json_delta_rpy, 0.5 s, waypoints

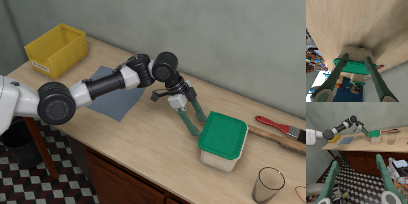R 518 -241 272, 29 88 -38, 93 -36 -12, 124. L 855 247 100, 42 -34 -84, 62 79 0, 56. Camera 539 -327 874, 18 67 -72, 97 -24 1

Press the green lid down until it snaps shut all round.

{"right": {"position": {"x": -0.1, "y": -0.1, "z": 0.0}}, "left": {"position": {"x": 6.4, "y": -5.6, "z": 0.6}, "rotation": {"roll": 0.0, "pitch": -0.1, "yaw": 0.0}}}
